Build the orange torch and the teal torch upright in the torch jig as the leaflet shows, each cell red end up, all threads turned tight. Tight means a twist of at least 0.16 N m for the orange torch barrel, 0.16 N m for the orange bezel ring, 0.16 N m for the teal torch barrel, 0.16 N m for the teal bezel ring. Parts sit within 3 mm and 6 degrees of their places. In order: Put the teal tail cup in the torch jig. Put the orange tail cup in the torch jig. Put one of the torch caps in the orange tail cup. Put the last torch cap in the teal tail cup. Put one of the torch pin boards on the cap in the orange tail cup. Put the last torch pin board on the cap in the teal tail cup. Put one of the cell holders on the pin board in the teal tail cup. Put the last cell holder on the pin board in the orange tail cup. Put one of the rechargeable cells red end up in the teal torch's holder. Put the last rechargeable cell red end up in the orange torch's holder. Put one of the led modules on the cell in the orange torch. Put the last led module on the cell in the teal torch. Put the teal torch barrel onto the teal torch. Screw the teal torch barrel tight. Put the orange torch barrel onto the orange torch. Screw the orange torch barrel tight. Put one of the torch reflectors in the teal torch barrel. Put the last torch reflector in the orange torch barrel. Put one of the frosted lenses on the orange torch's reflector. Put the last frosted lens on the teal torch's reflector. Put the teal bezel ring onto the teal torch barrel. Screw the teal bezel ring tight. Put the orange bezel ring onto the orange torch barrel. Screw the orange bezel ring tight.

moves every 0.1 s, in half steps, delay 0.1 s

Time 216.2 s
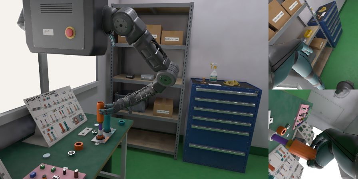C513 R457592501401514499501497400036t515520624i524571625m507572625r490543556e545529471 L446493632500600500424500436096t515512623i521394624m504394625r487393622e396502557

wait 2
R500500500
hold
R500504500
R500510500
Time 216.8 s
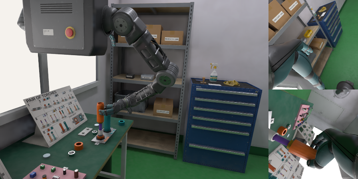C513 R457593501401514499501497400036t515520624i524571625m507572625r490543556e544530471 L446493632500600500424500436096t515512623i521394624m504394625r487393622e396502557

R500518500
R500526500
R500534500
R500540500
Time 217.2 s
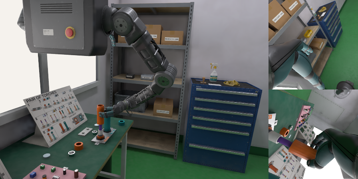C513 R457599501401514499501497400036t515520624i524571625m507572625r490543556e542532472 L446493632500600500424500436096t515512623i521394624m504394625r487393622e396502557

R500544500
R499546502
R498546501
R498544499
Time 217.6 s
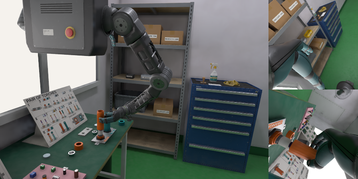C513 R457607501401514499501497400036t515520624i524571625m507572625r490543556e537535474 L446493632500600500424500436096t515512623i521394624m504394625r487393622e396502557

R500538500
R500532500
R500522500
hold
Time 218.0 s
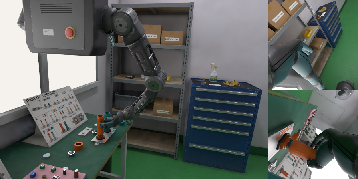C513 R456614501401514499501497400036t515520624i524571625m507572625r490543556e532538476 L446493632500600500424500436096t515512623i521394624m504394625r487393622e396502557

hold
R500500500
hold
R500502500
R502506501
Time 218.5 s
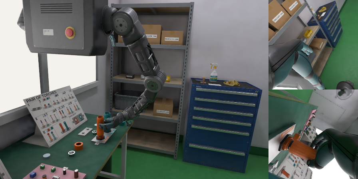C513 R456615501401514499501497400036t515520624i524571625m507572625r490543556e530539476 L446493632500600500424500436096t515512623i521394624m504394625r487393622e396502557

R502508501
R500508500
R500508500
hold
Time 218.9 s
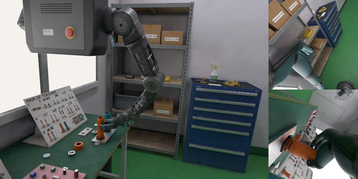C513 R457617501401514499501497400036t515520624i524571625m507572625r490543556e529539477 L446493632500600500424500436096t515512623i521394624m504394625r487393622e396502557

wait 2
Rt501514497i499493498m500493498
Rt500501500i500499500m500499500
Rt500498500i500502500m500502500
Rt500497500i500504500m500504500
Rt500492500i500509500m500509500r500499502
Rt501489500i500512500m500512500r500499505
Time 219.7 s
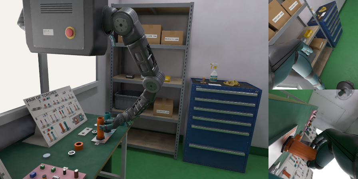C513 R457617501401514499501497400042t514517624i524575625m507575625r490543556e529539477 L446493632500600500424500436096t515512623i521394624m504394625r487393622e396502557

R500500500t501492500i500508500m500508500r500499505
Rt501497500r500499506
Rr500499505
Rr500499504
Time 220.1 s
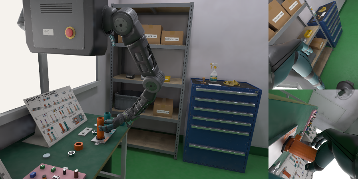C513 R457617501401514499501497400061t515509624i524584625m507585625r490541563e529539477 L446493632500600500424500436096t515512623i521394624m504394625r487393622e396502557

hold
hold
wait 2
R513496499
R537490500
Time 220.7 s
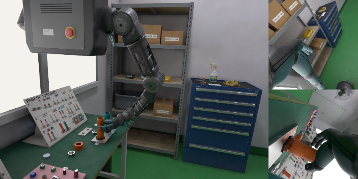C513 R457617501401514499501497400060t515509624i524584625m507585625r490540566e529539477 L446493632500600500424500436096t515512623i521394624m504394625r487393622e396502557

R560482501
R568480501502502501500
R561474499511512505500
R543464494528534512500
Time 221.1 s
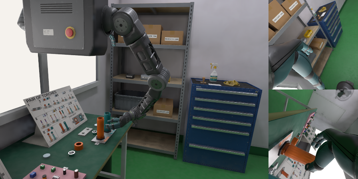C513 R468613502401514501499499400060t515509624i524584625m507585625r490540566e535536475 L446493632500600500424500436096t515512623i521394624m504394625r487393622e396502557

R525456486541554516500
R509454484546564515500
R495452488545570511500
R490448493541576502500
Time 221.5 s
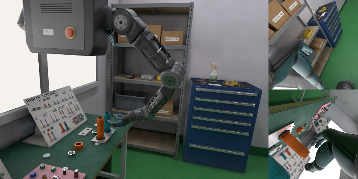C513 R473604501408499539462524411060t515509624i524584625m507585625r490540566e548528456 L446493632500600500424500436096t515512623i521394624m504394625r487393622e396502557

R488446490533576487500
R484448489522572473500
R479456492510564459500e520430425
R474472495496548449500e518444459
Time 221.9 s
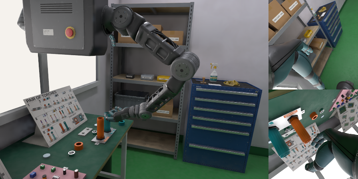C513 R471593501438496578430547447060t515509624i524584625m507585625r490540566e555515433 L446493632500600500424500436096t515512623i521394624m504394625r487393622e396502557

R472486496485534444500
R475492499484520454500
R483492501487508467500
R491496504487502473500
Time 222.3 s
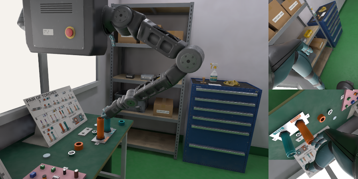C513 R466591501459523588441568456060t515509624i524584625m507585625r490540566e560507433 L446493632500600500424500435096t515512623i521394624m504394625r487393622e396502557

R493496502485500473500
R490498499485498473500
R488498499485496473500
R482496503478490462500e489532551
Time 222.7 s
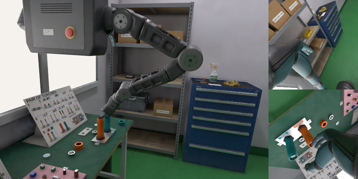C513 R465591501464539585456573448060t515509624i524584625m507585625r490540566e562507444 L446493632500600500424500436096t515512623i521394624m504394625r487393622e396502557

R476494505466480451500e476554576
R471492506458468444500
R473492507455460441500
R475492507454454443500
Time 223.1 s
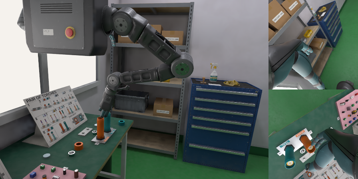C513 R461591501469567568490568428060t515509624i524584625m507585625r490540566e558516457 L446493632500600500424500435096t515512623i521394624m504394625r487393622e396502557

R476496510453452447500
R478504510452448451500
R478512510451446455500
R478518510452444457500e390506628
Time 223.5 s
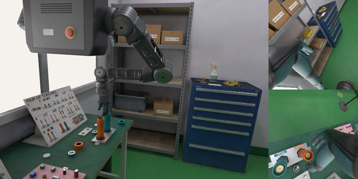C513 R457592501481593531540536416060t515509624i524584625m507585625r490540566e541528483 L446493632500600500424500436096t515512623i521394624m504394625r487393622e396502557

R478524510452444459500e384476641
R486518513467460470500e409468605
R491508508484484485500e454484545
Re487496509
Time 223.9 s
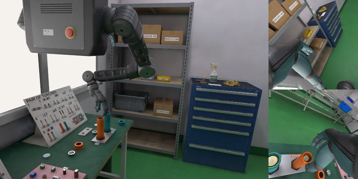C513 R455595502500600501571501429060t515509624i524584625m507585625r490540566e520525508 L446493632500600500424500435096t515512623i521394624m504394625r487393622e396502557

hold
hold
hold
R501522498t500501500i500499500m500499500e496496507
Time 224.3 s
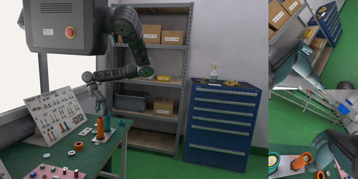C513 R455596501500600500571499429060t515509624i524584625m507585625r490540566e518525509 L446493632500600500424500436096t515512623i521394624m504394625r487393622e396502557

R502542499e490494514
R502548501e487498509
R499542502
R500538500
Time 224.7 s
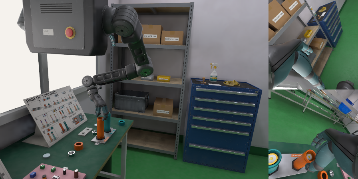C513 R455604501500600500570499429059t515510624i524583625m507584625r490540566e516525510 L446493632500600500424500436096t515512623i521394624m504394625r487393622e396502557

R500532500
R500520500
hold
hold
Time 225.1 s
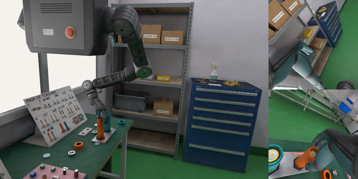C513 R455609501500600500570499429059t515510624i524583625m507584625r490540566e515526510 L446493632500600500424500436096t515512623i521394624m504394625r487393622e396502557

hold
Rt500505500i500494500m500495500
hold
R500500500500502500500t500505500m500495500
Rt500504500i500495500m500495500
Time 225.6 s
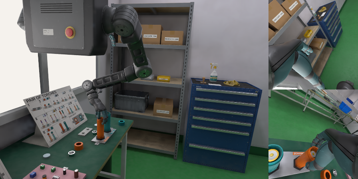C513 R455609501500600500570500429049t516514624i524578625m507579625r490540566e515526510 L446493632500600500424500436096t515512623i521394624m504394625r487393622e396502557

R500500500500502500500t499504500m500495500
R500500500500502500500t499504500i500496500m500495500
Rt500504500i500496500m500495500
R501500498500502500500t500500501i500496500m500495500
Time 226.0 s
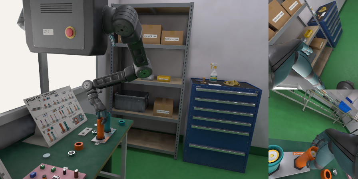C513 R455609501500600500569500428040t515518624i524573625m507573625r490540566e515526509 L446493632500600500424500436096t515512623i521394624m504394625r487393622e396502557

Rt500499500i500496500m500495500
R500500500500502500500i500496500m499500500
R500500500500502500500i500496500
R500500500500506500500t501515498i499496499m500494498r500500499
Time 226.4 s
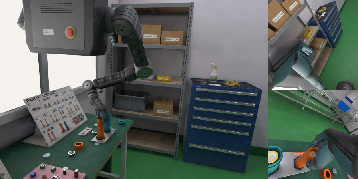C513 R455609501500600500568500427040t515516624i524569625m506572626r490540566e515526509 L446493632500600500424500436096t515512623i521394624m504394625r487393622e396502557

R500500500500520500500t502526494i498491497m500488496r500500497
R500500500500542500500t502519496i498494498m500491497
R499500498500572500500t502520496i499491498m500490497r500500497
R499500498500596500500t502523495i499489498m500488496r500500497
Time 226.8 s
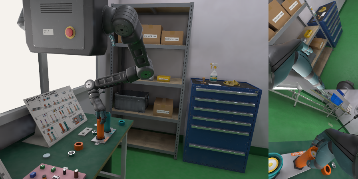C513 R455609501500600500544500410036t515519624i524570625m506571625r490540563e520528505 L446493632500600500424500436096t515512623i521394624m504394625r487393622e396502557

R498500499499608502500t502526493i498487497m500486495
R500500500501610502500r500501497
R500500500502612501500t503530491i498486496m499484494r500501497
R498500499500612500500t504533490i498484496m499483494e569496420
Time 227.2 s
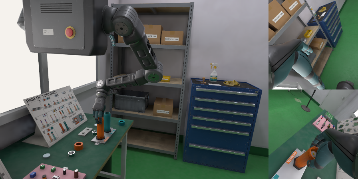C513 R455609501500600500468500405035t514520624i524569625m506571625r490541559e534530491 L446493632500600500424500436096t515512623i521394624m504394625r487393622e396502557

R498500501499610502500t505534489i498483495m499482493r500501498
R498500501501610502500r500501498
R499500502502610501500
R499500502502610501500
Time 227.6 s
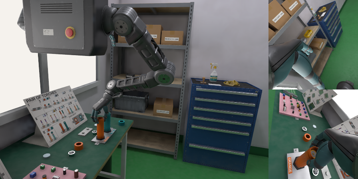C513 R454609501500600499415500448034t515520624i524569625m506570625r490542556e543529478 L446493632500600500424500436096t515512623i521394624m504394625r487393622e396502557

R499500502502608501500
R499500502502606501500
R498500501502602501500
R498500501504596501500
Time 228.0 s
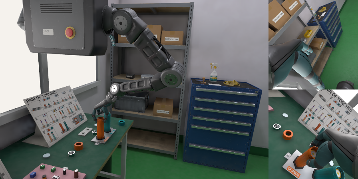C513 R454609502500600499405501530034t515520624i524569625m506570625r490542556e548528452 L446493632500600500424500436096t515512623i521394624m504394625r487393622e396502557

R498500499502592501500
R498500501502592501500e414530358
R499500504502594499500
R499500502502602499500
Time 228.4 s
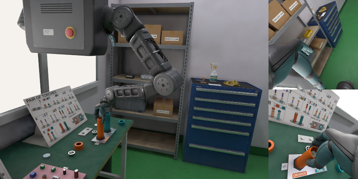C513 R454609502499600499443500582034t515520624i524569625m506570625r490542556e533534425 L446493632500600500424500436096t515512623i521394624m504394625r487393622e396502557

R501500502503608497500e314508365
R502500501501612496500
R502502499499612496500e296486428
R502502499499614498500e350498479
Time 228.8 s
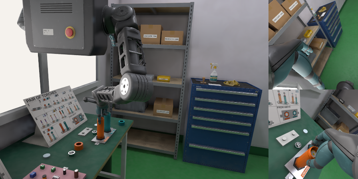C513 R454609502499600499507501600034t515520624i524569625m506570625r490542556e505534406 L446493632500600500424500436096t515512623i521394624m504394625r487393622e396502557

R504500499501612498500e411520526
R504500501501612496500e448538556
R502500501499602496500e462544568
R498500501499564498500e478530548
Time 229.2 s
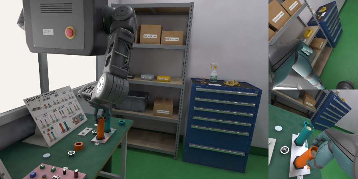C513 R455609502499600500576500565034t516520624i524569625m506570625r490542556e483537407 L446493632500600500424500436096t515512623i521394624m504394625r487393622e396502557

R500500500
R501500498t502530491i497486495m500484494r500501499
Rt501524494i498489497m500487496
Rt501527493i498487496m500486495
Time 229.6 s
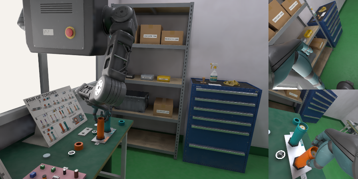C513 R455609502500600500586500550035t516520624i524569625m506570625r490543555e480540413 L446493632500600500424500436096t515512623i521394624m504394625r487393622e396502557

Rt501517496i499492498m500491497
Rt500505499i499498499m500497499e507504506
Rt500499500i500501500m500501500
Rt500497500i500503500m500503500e511506505
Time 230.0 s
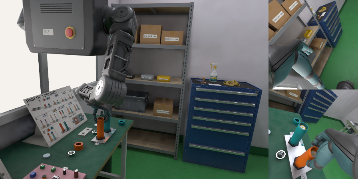C513 R455609502500600500586500550038t515518624i524570625m506571625r490543555e481541414 L446493632500600500424500436096t515512623i521394624m504394625r487393622e396502557

Rt500496500i500505500m500505500r500499501
Rt500493500i499511500m500511500r500498505
R500500500500490500500i499509500m500508500r500497506
R499500502500454500500t500498500i500505500r500498507
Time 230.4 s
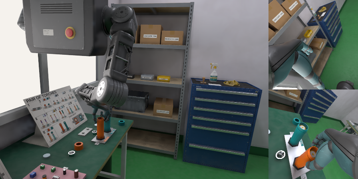C513 R455609502500600500586500551051t515513624i524578625m506579625r490542558e482541414 L446493632500600500424500436096t515512623i521394624m504394625r487393622e396502557

R499500502500418500500r500499506
R502500501500398500500t500502500e641490503
R498500499500392500500
R498498501502392501500r500500501e651478540
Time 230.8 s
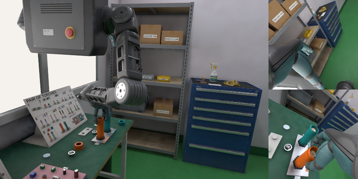C513 R455609502500600500545500589054t515512624i524581625m506581625r490540565e500541413 L446493632500600500424500436096t515512623i521394624m504394625r487393622e396502557

R498498499501392502500
R500500500499392502500
R500500500499394502500
R498498499499398502500e610462611
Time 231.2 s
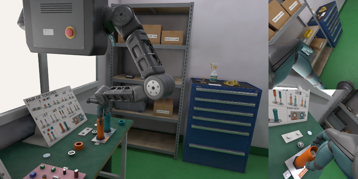C513 R454609502501600500462500592053t515513624i524581625m506581625r490540566e535534429 L446493632500600500424500436096t515512623i521394624m504394625r487393622e396502557

R498498499499402502500
R500500500499408502500
R500500500499414502500
R500500500498416499500
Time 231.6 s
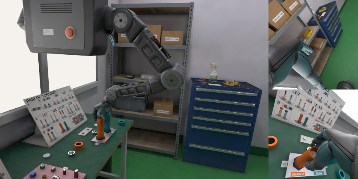C513 R454609501500600501413500550053t515513624i524581625m506581625r490540566e550526453 L446493632500600500424500435096t515512623i521394624m504394625r487393622e396502557

R502498501498416499500
R502500501498414501500
R500500500498410501500
R500500500498402499500
